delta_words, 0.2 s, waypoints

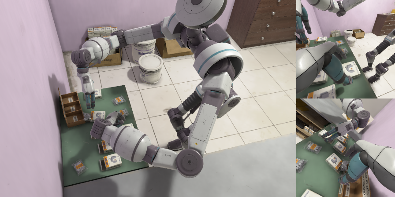R -305 1108 981, -8 100 -1, 26 1 -96, 86, tips 21 5 154, 30 111 155, 6 111 154. L -103 1183 844, 48 87 13, 26 0 -97, 84, tips 22 -7 153, 30 -108 155, 5 -115 155. Base. Camera 2036, 2 74 67, 100 -3 0

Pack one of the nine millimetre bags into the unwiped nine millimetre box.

R right 0 tipaway 0t500500500i500500500m500500501 L left 1 up 42 near 9 tipnear 1 tipleft 2 close 3t500497500i500502500m500502500 B500500500
